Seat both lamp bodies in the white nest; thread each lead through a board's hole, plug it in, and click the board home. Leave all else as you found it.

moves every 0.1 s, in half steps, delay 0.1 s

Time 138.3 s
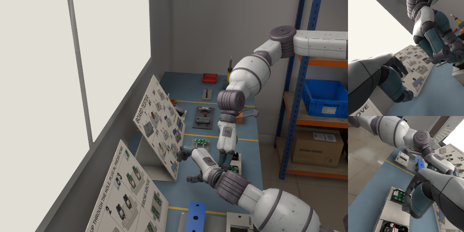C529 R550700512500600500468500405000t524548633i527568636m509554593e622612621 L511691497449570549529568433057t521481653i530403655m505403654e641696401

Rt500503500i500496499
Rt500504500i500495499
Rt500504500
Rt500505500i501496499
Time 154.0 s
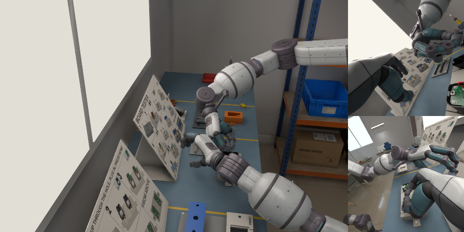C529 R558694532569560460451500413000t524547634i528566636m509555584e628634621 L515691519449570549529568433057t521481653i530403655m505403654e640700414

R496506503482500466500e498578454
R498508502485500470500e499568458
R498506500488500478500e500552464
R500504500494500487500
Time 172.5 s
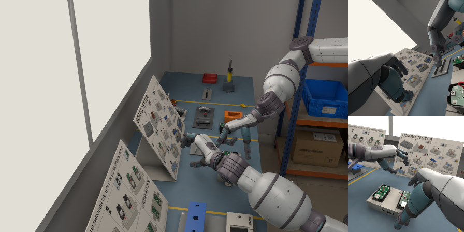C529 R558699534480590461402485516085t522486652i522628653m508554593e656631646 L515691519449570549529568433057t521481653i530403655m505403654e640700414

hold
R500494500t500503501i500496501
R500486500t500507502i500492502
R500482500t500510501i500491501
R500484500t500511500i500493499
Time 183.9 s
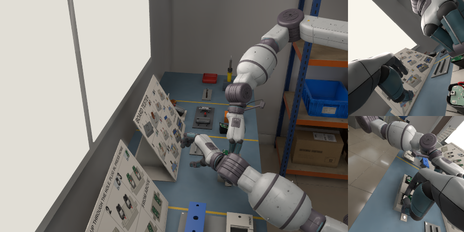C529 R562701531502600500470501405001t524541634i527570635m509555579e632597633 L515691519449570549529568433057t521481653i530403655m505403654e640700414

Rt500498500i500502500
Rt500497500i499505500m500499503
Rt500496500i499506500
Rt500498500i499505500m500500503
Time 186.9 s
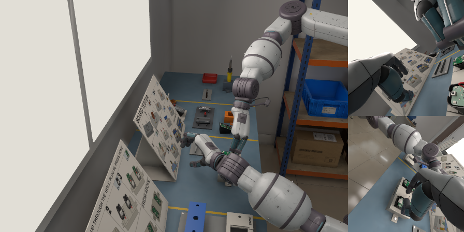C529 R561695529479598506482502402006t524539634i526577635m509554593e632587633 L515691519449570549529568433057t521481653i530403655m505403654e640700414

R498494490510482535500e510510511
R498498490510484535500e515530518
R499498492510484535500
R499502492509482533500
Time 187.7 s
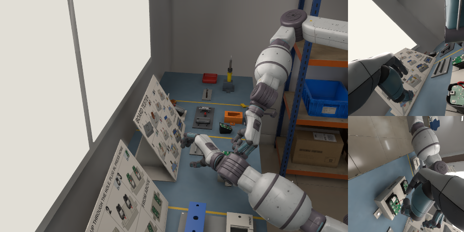C529 R558693526435576508503512401006t524539634i526577635m509554593e638601638 L515691519449570549529568433057t521481653i530403655m505403654e640700414

R500502498504494513500
hold
hold
hold
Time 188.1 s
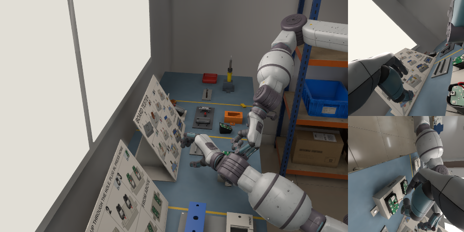C529 R558693526431572507505515401006t524539634i526577635m509554593e639604639 L515691519449570549529568433057t521481653i530403655m505403654e640700414

hold
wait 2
R494510501503488495500
R486518502505478491500
R480516503505480491500
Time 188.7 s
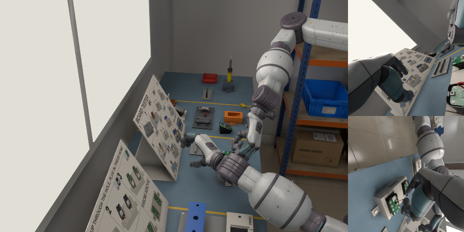C529 R557695526432573503513516402006t524539634i526577635m509554593e635597636 L515691519449570549529568433057t521481653i530403655m505403654e640700414

R484514503503488493500
R488512502501494496500
R490510502
hold
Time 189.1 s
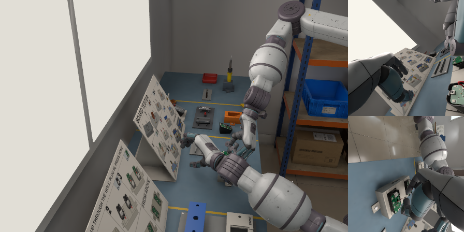C529 R554698526434575500519516403006t524539634i526577635m509554593e630588631 L515691519449570549529568433057t521481653i530403655m505403654e640700414

hold
hold
hold
Rt500503500i500496500
Rt501505500i501495500
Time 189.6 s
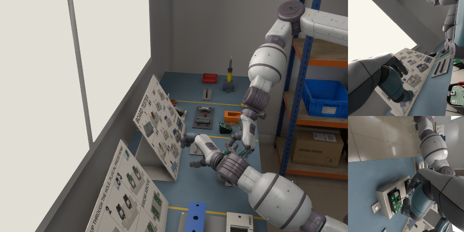C529 R554698526434575500519516403005t524540634i526576635m509554593e630588631 L515691519449570549529568433057t521481653i530403655m505403654e640700414

Ri501495500
Rt500504500i501495500
Rt500503500i501495500
Rt499503500i500495500
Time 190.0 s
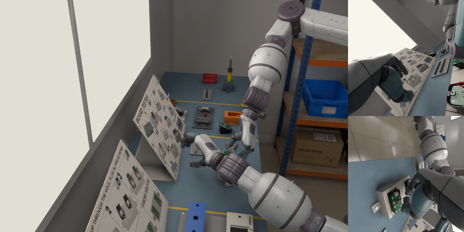C529 R554698526434575500519516403000t524545634i528570636m509554593e630588631 L515691519449570549529568433057t521481653i530403655m505403654e640700414

Rt500504500i500495500
Rt500504500i500497500
Rt500505500
Rt500501498i500498498m500500499
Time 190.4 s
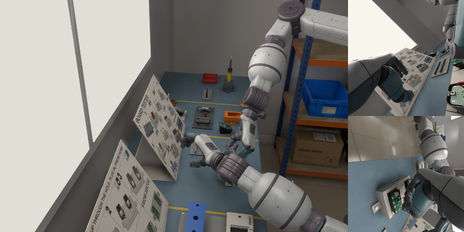C529 R554698526434575500519516403000t524548634i527567636m509554593e630588631 L515691519449570549529568433057t521481653i530403655m505403654e640700414

Ri501497498m500500496
Rt501503498i501495498
Ri501496499m500500496
Rm500500496
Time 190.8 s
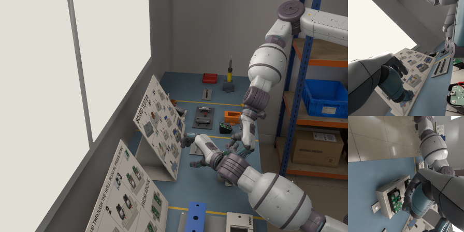C529 R554698526434575500519516403000t524547634i528565636m509554588e630588631 L515691519449570549529568433057t521481653i530403655m505403654e640700414

R500500500498504500500t501505497i501495497m500500496
R498496500496512499500t501506497m500500496
R498494502494522499500m500500496
R497490505492528499500m500500496
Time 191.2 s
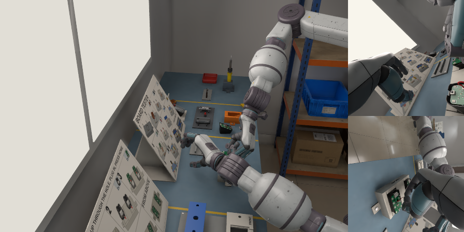C529 R554697526435576504511514402000t524548634i528565636m509555583e633595634 L515691519449570549529568433057t521481653i530403655m505403654e640700414

R495490509489532498500m500500497
R493486509489532496500m500501497
R493490509489532494500
R494490511489530492500
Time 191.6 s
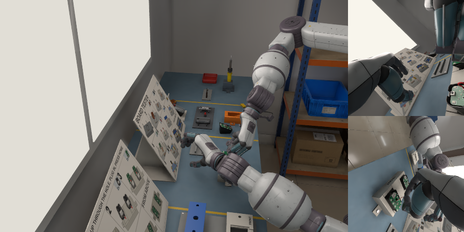C529 R553695528440579513488507401000t524548634i528565636m509555579e639608638 L515691519449570549529568433057t521481653i530403655m505403654e640700414

R494492513488528490500
R494492515490526489500e509512507
R496496513490524489500e505508503
R496496511492518491500
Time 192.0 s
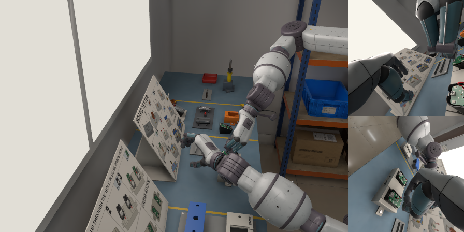C529 R552694531450585517470501405000t524548634i528565636m509556579e641611640 L515692519449570549529568433057t521481653i530403655m505403654e640700414

R497496509495512493500
R499498504
hold
hold
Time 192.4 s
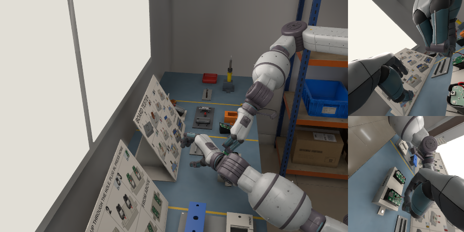C529 R552694532453587518465500406000t524548634i528565636m509556579e641612640 L515691519449570549529568433057t521481653i530403655m505403654e639700414

hold
R504500497505500505500
R505498495510500511500
R509498492512500514500
R509496490517500517500
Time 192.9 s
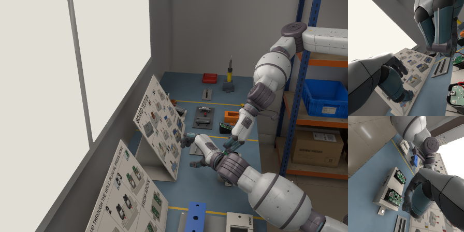C529 R553694532449583521465502406000t524548634i528565636m509556579e641614639 L515691519449570549529568433057t521481653i530403655m505403654e639700414

R510498488517500519500
R510498488518500521500
R513500490517502519500
R511498490519502519500
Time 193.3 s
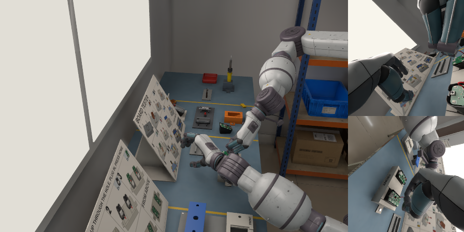C529 R554693530439573531464509407000t524548634i528565636m509556579e640620637 L515691519449570549529568433057t521481653i530403655m505403654e639700414

R509500490517500517500
R507500493512500514500
R505502495
hold
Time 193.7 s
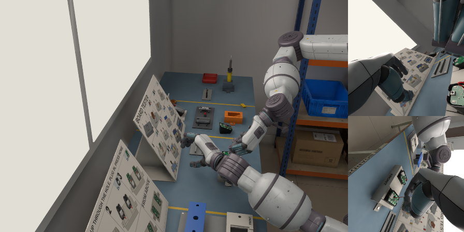C529 R556692529432562538462515409000t524548634i528565636m509556579e638623635 L515691519449570549529568433057t521481653i530403655m505403654e639700414

R500500500
hold
hold
R496500503497500494500e498484502
R491500506492500487500
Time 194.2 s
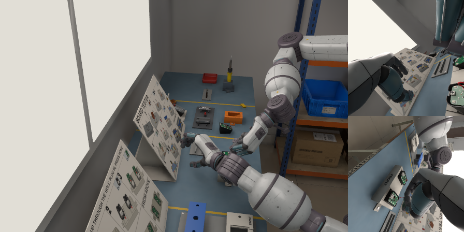C529 R556693529432563538462515409000t524548634i528565636m509556579e638622635 L515692519449570549529568433057t521481653i530403655m505403654e640700414

R487500508487500480500
R487502510484500474500
R484500511483500472500t501505498
R484502511481502473500
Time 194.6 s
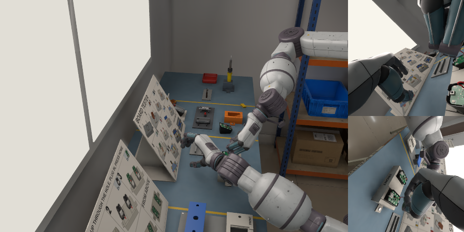C529 R554693531444577531464511407000t524548634i528565636m509556579e638616637 L515691519449570549529568433057t521481653i530403655m505403654e640700414

R486504510481502473500
R486504510484500474500
R487504508486500478500e492466499
R489504506487500482500e494472499
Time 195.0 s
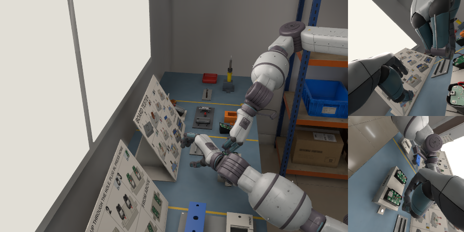C529 R551694532458588521465506407000t524548634i528565636m509556579e637609637 L515691519449570549529568433057t521481653i530403655m505403654e640700414

hold
R498498502
hold
hold
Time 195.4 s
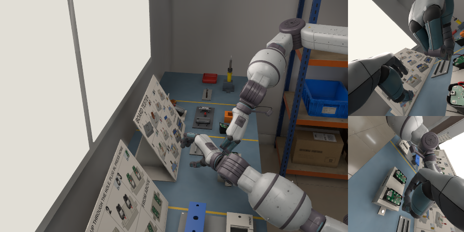C529 R551695532462591518465504406000t524548634i528565636m509556579e637608637 L515692519449570549529568433057t521481653i530403655m505403654e640700414

Rt501504498i501496497
Rt500501499i500499499
Rt500499500i500501500
hold
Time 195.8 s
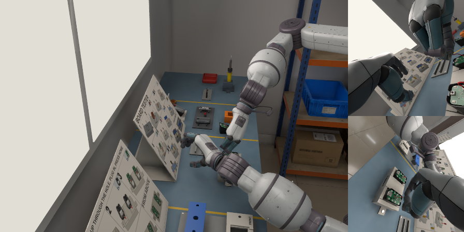C529 R551695532462591518465504406000t524547634i528566636m509556579e637608637 L515691519449570549529568433057t521481653i530403655m505403654e640700414

Rt500497500i499504500m500499505
Rt500494500i499507500m500500507
Rt500492499i499510499m500500507
Ri499508500m500500507
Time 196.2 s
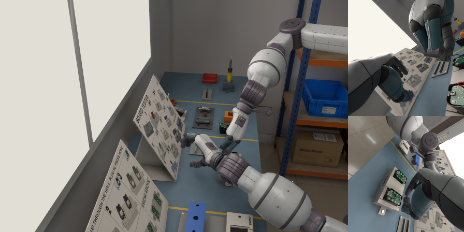C529 R551695532462591518465504406002t524541634i527573635m509555585e637608637 L515691519449570549529568433057t521481653i530403655m505403654e640700414

Rt500498499m500499506
Rm500499505
Rm500500503
hold
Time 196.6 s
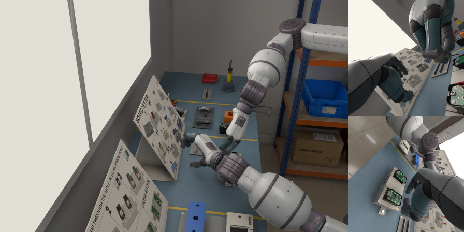C529 R551695532462591518465504406006t524539633i526578636m509554593e637608637 L515691519449570549529568433057t521481653i530403655m505403654e640700414

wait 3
R500496500
R504492499
R508486497503500504500
R510486496504498510500
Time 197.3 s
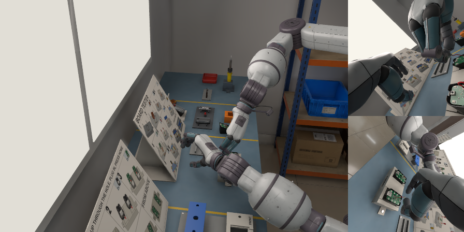C529 R551694532462591518465504406006t524539633i526578636m509554593e637607637 L515691519449570549529568433057t521481653i530403655m505403654e640700414

R512488496507496519500
R513494496511494529500
R515496493513494532500
R513498496514494534500e517540507
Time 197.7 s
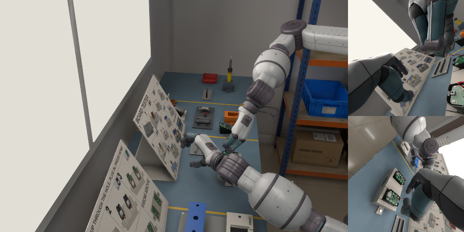C529 R553691532448583523468505406006t524539633i526578636m509554593e641613639 L515691519449570549529568433057t521481653i530403655m505403654e640700414

R512500496514494534500
R512502496514492536500
R512502496516492536500
R512504496516494534500
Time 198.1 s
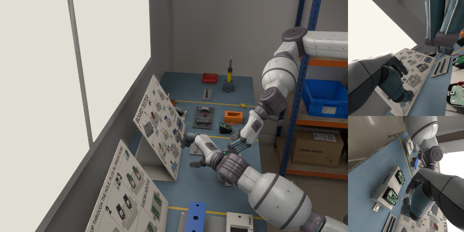C529 R555691531429565527471508405006t524539633i526578636m509554593e645622641 L515691519449570549529568433057t521481653i530403655m505403654e639700414

R512506496514494534500
R512508496514492536500e524548500
R510510498514492536500
R508510499514494534500
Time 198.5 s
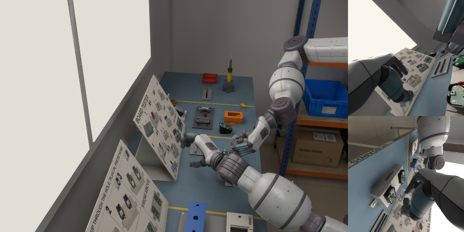C529 R556690530414542529473511404006t524539633i526578636m509554593e649632641 L515691519449570549529568433057t521481653i530403655m505403654e639700414

R508514501514494534500
R508510499514492534500
R508510499513494530500e518536497
R506506499510496525500
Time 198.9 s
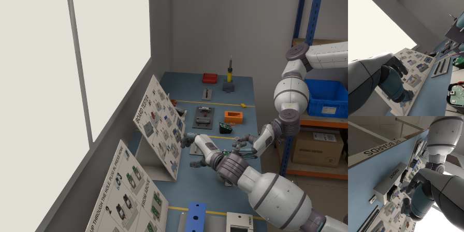C529 R557691530406519527475514404006t524539633i526578636m509554593e654641640 L515692519449570549529568433057t521481653i530403655m505403654e640700414

R502504500
hold
hold
hold
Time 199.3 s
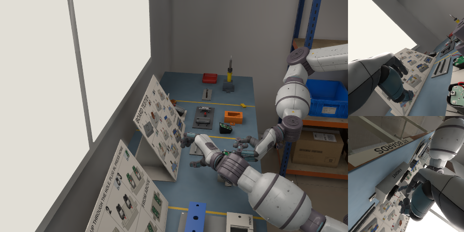C529 R558692530404510527475516404006t524539633i526578636m509554593e655643640 L515691519449570549529568433057t521481653i530403655m505403654e640700414

hold
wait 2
R487506504496502490500
R475510508491502481500
R469510509491502479500
